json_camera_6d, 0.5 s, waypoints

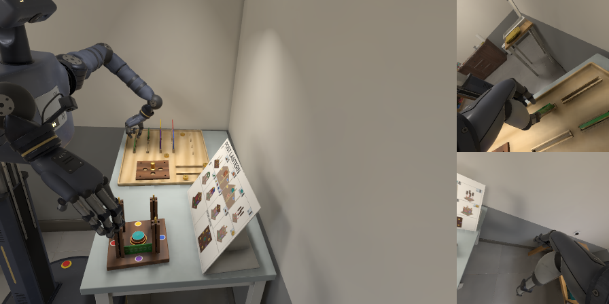R -254 114 549, -11 86 50, 96 23 -18, 96, tips 15 -12 123, 21 106 124, 4 106 125, -13 107 122, -28 104 102. L -482 -82 1533, -11 86 50, 98 0 22, 9, tips 15 -29 124, 16 -64 125, 6 -44 74, -10 -40 66, -21 -39 59. Base. Camera 817, 11 -86 -50
{"right": {"position": [-0.254, 0.114, 0.549], "rotation": [0.267, -0.461, 0.846, 0.958, 0.225, -0.179], "gripper": 0.096, "thumb": [0.015, -0.012, 0.123], "index": [0.021, 0.106, 0.124], "middle": [0.004, 0.106, 0.125], "ring": [-0.013, 0.107, 0.122], "little": [-0.028, 0.104, 0.102]}, "left": {"position": [-0.482, -0.082, 1.533], "rotation": [-0.190, -0.512, 0.838, 0.975, -0.001, 0.220], "gripper": 0.009, "thumb": [0.015, -0.029, 0.124], "index": [0.016, -0.064, 0.125], "middle": [0.006, -0.044, 0.074], "ring": [-0.010, -0.040, 0.066], "little": [-0.021, -0.039, 0.059]}, "base": [0.000, 0.000, 0.000]}

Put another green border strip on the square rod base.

{"right": {"position": [-0.254, 0.114, 0.548], "rotation": [0.253, -0.458, 0.852, 0.961, 0.224, -0.165], "gripper": 0.096, "thumb": [0.015, -0.012, 0.123], "index": [0.021, 0.106, 0.124], "middle": [0.004, 0.106, 0.125], "ring": [-0.013, 0.107, 0.122], "little": [-0.028, 0.104, 0.102]}, "left": {"position": [-0.482, -0.063, 1.542], "rotation": [-0.190, -0.512, 0.838, 0.976, -0.002, 0.220], "gripper": 0.009, "thumb": [0.015, -0.031, 0.124], "index": [0.015, -0.063, 0.125], "middle": [0.006, -0.044, 0.074], "ring": [-0.010, -0.040, 0.066], "little": [-0.021, -0.039, 0.060]}, "base": [0.000, 0.000, 0.000]}
